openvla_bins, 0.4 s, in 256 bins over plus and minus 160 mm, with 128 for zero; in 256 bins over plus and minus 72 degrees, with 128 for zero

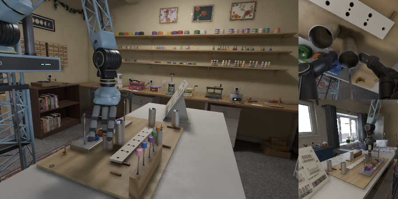R -174 117 672, -5 98 21, 5 21 -98, 45, tips 0 -36 176, 30 125 156, 0 33 179, -30 125 156. Base. Camera 369, 5 -98 -21

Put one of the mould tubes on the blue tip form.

128 129 128 128 128 128 40 128 132 126 128 124 131 128 119 124 128 124 131 128 128 128
